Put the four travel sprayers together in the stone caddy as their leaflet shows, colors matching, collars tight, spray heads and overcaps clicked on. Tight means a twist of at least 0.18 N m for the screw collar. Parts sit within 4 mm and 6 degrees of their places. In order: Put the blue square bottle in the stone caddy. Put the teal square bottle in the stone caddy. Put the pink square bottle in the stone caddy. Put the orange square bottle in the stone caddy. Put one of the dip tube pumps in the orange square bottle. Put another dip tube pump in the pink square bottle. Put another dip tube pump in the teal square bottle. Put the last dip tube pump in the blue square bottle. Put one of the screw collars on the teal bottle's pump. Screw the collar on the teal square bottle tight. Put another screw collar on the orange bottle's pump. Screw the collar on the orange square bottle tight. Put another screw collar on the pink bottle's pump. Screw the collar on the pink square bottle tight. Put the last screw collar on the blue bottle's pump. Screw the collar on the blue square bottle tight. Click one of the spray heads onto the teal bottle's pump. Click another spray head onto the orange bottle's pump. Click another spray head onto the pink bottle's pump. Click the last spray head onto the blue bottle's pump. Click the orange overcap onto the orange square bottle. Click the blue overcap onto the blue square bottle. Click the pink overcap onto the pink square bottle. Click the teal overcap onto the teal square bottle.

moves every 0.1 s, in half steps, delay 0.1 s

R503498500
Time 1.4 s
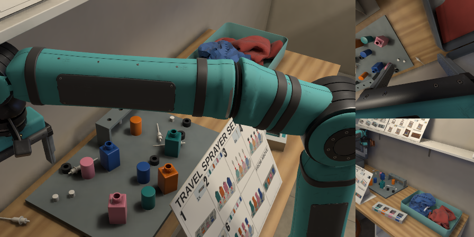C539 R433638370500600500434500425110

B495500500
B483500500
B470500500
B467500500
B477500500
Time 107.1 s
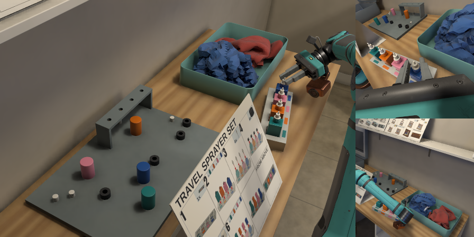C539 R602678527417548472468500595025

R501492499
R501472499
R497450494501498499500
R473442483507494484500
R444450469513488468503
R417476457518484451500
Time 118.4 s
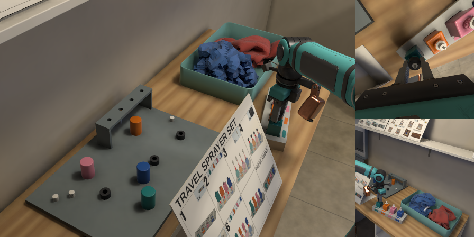C539 R588682477500600500574500567028

R501500498502552501500
hold
hold
hold
R501500498500500500500
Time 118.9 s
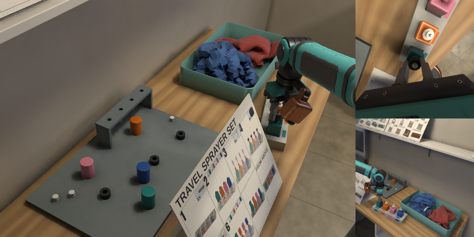C539 R588682477500600500595500531028

R501500498500476500510
R501500498500432500506
R501500498500392500500
R501498498500368500500
R501496498500362500500
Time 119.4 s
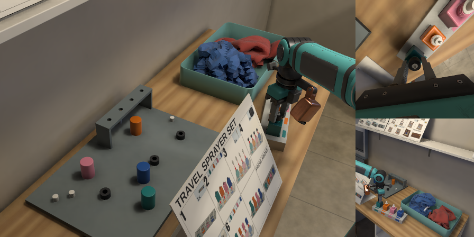C539 R588682477500600500576500565034

R500496497500360500500
R501496497500360500500
R499498498502360499500
R500498498502360500500
R500498498502358500500
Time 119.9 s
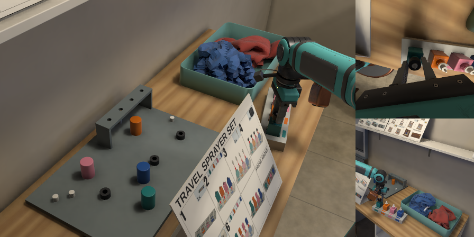C539 R588682478500600500485500599034

R500498498500358500500
R501498498500358500500
R501498498500360500500
R500498497501360502500
R501496497501360502500
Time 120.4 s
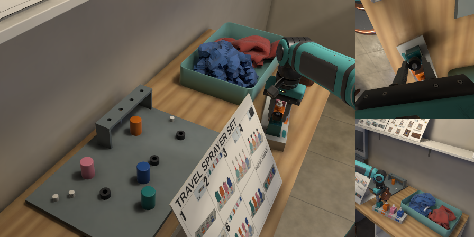C539 R588682478500600500408500538034

R501496498501360502500
R500498498500360500500
R500498498500360500500
R501498498500360500500
R501498498500360500500
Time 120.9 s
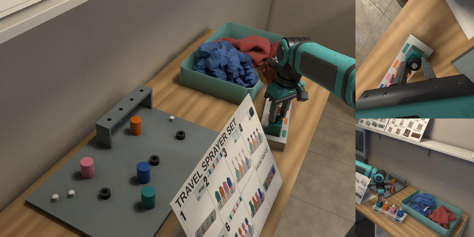C539 R588682478500600500419500442034

R500498497500360500500
R500498497501358502500
R501498497501358502500
R501498498500360500500
R500498498500360500500
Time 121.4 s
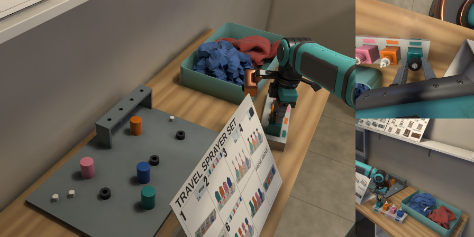C539 R588682478500600500507500400034

R500496498500360500500
R501496498500360500500
R501498498500360500500
R500498497499364499500
R501498497499400498500
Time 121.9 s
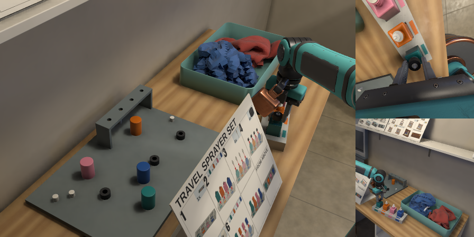C539 R588682478500600501589501453034

R499498498500448500488
R500498498500520500500
R500498498500580500500
R500498498500620500500
R501498497500636500500
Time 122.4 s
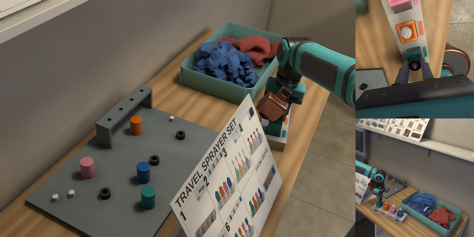C539 R588682478500600500591500460028

R501498497500640500493
R502498499501642502504
R501498498502642501500
R501498498502640501500
R500498498500640498500
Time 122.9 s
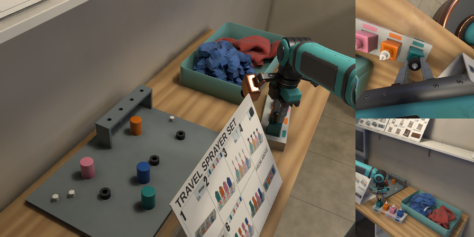C539 R588682477500600499514499401028

R500498498500640498500
R500498498502640500500
R501498497502640499500
R501500497502642499500
R501500499500642500500
